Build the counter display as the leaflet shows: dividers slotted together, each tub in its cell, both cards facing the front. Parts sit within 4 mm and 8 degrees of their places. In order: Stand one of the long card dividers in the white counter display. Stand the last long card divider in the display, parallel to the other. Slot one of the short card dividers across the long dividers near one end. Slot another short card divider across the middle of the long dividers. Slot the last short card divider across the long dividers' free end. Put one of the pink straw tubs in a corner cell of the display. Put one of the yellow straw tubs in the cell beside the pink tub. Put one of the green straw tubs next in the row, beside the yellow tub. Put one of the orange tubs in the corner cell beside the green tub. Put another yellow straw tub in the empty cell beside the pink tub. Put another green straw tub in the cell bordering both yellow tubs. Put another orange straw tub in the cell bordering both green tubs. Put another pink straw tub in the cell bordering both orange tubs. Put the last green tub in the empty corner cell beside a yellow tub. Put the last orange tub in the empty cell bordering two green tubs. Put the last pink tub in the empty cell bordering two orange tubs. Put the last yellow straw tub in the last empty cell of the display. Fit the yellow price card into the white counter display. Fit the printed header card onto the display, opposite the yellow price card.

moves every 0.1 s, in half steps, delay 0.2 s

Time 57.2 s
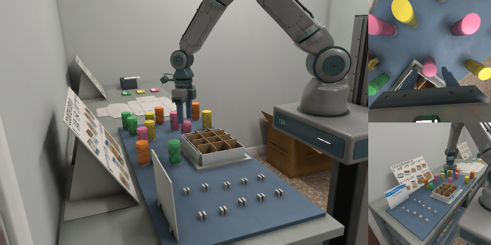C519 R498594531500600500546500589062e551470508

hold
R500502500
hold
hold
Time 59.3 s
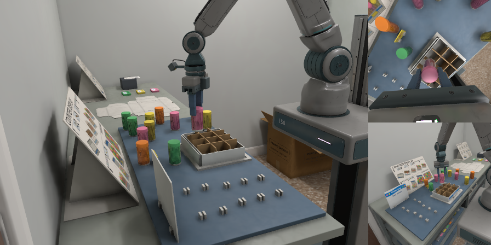C519 R509577495499600500546500589040e570456492

R517510441
R510518467
R503524486
R501524497
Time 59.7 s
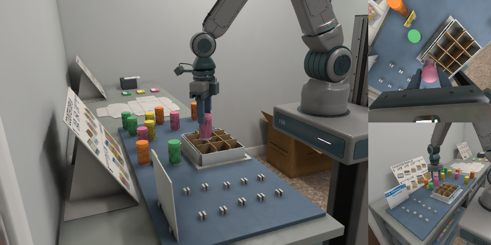C519 R514579479500600500546500589040e573455485

R500518500
R500508500
hold
hold
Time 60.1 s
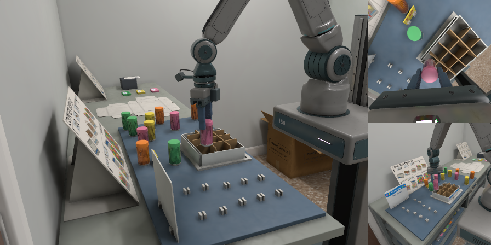C519 R514582478500600500546500589040e571457484

R501504502
R501510502
R501526502
R500542500
R498554501
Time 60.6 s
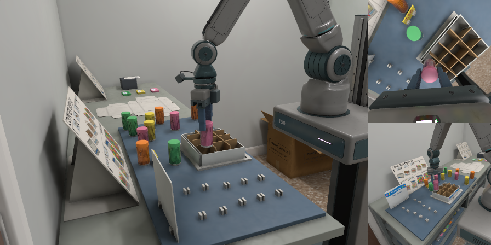C519 R514585478500600500546500589040e569458484

R500558500
R500550500
R502540499
R500524500
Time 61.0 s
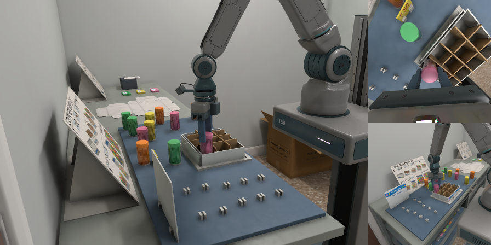C519 R514594478500600500546500589040e563462482

R501512502
hold
hold
R500502500500500500522
hold
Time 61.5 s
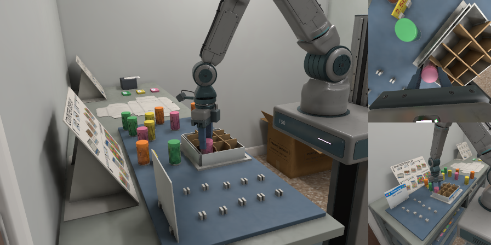C519 R514599478500600500546500589040e559465482

hold
hold
R500494500
R500484500
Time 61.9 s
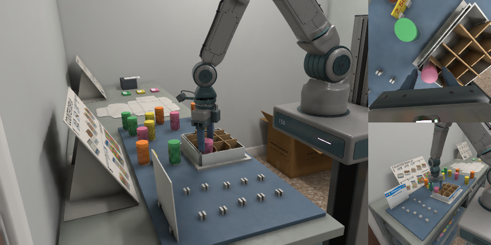C519 R514599478500600500546500589062e559465482

R498466501
R496444505
R484444520
R465460542
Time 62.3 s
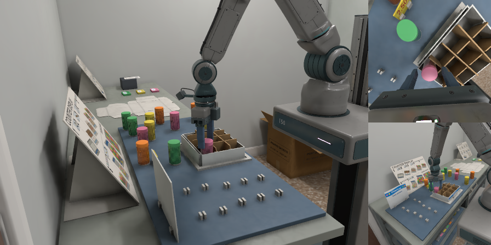C519 R514596478500600500546500589062e561463482

R439484568
R419496588
R408500602
R406500605
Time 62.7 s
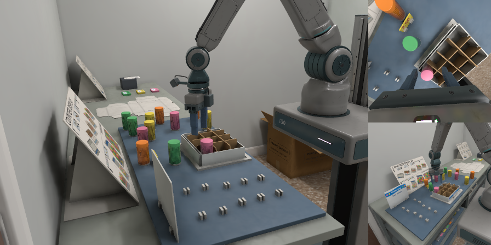C519 R507587486500600500546500589062e563461486

R406500605
R406500605
R408500604
R408500604
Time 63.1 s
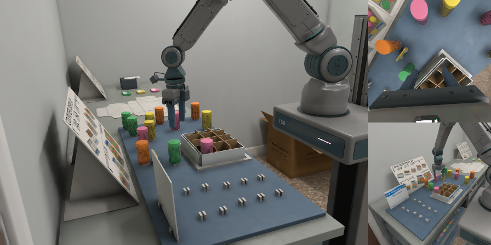C519 R489587506500600500546500589062e552469496

R415502597
R425502586
R442502566
R460506545
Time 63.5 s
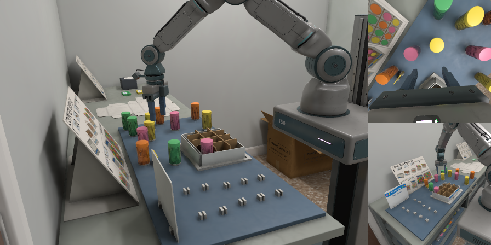C519 R470587526501600500546500589062e541481506

R477512524
R489518509
R497518502
R500514500
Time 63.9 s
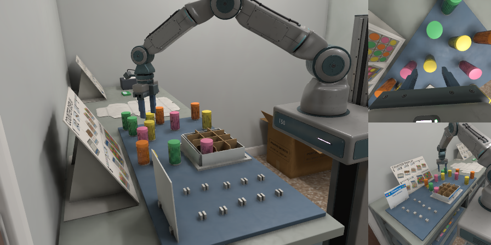C519 R462589537500600500546500589062e535490512

hold
hold
hold
R502506499
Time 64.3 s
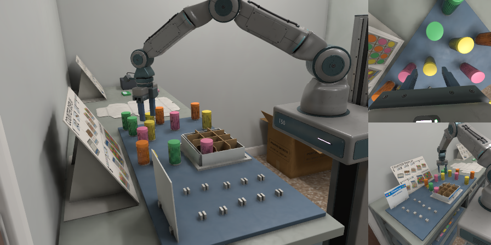C519 R461592537500600500546500589062e534491512

R504514500
R504530500
R504540500
R502536499
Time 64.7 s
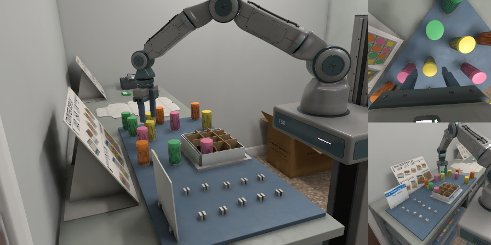C519 R461593537500600500546500589062e534491512

R502522499
R500508500
hold
hold
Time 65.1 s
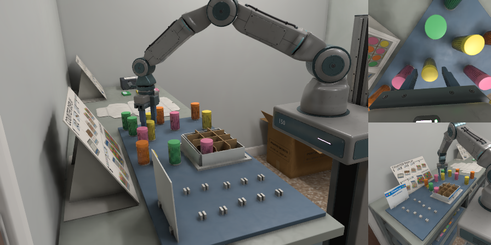C519 R462599537500600500546500589062e533494513

hold
R500500500500502500475
hold
hold
hold
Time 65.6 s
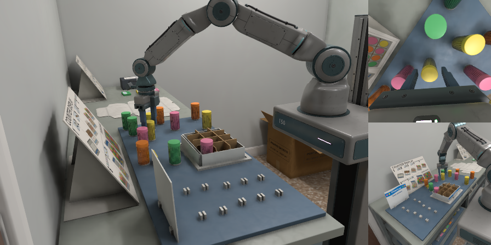C519 R462600537500600500546500589040e533495513

R500494500
R500486500
R503462498
R509430492
R526406474
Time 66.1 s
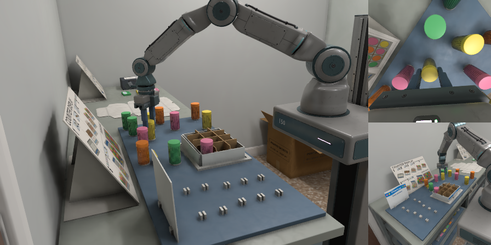C519 R462599537500600500546500589040e533494512

R550402449
R576422425500498500500
R592454410
R599482403
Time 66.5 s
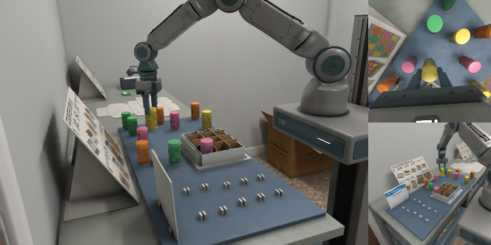C519 R467583532500600500546500589040e541482509

R600496400
R599498403
R599498403
R592498410
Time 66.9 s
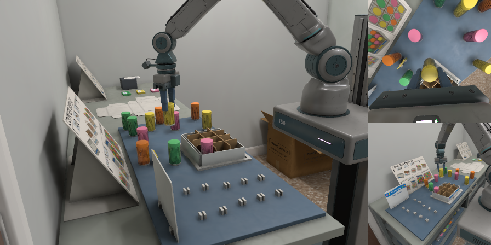C519 R486577513499600500546500589040e555466499

R580500420
R561504439
R541510460
R524518478
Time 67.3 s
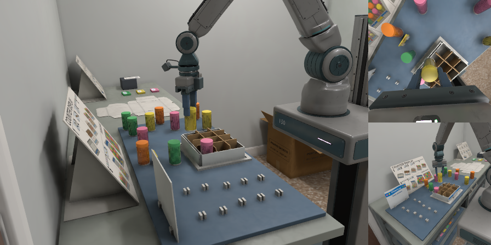C519 R506577494499600500546500589040e570456491

R509526492
R503524498
R500516500
R500508500
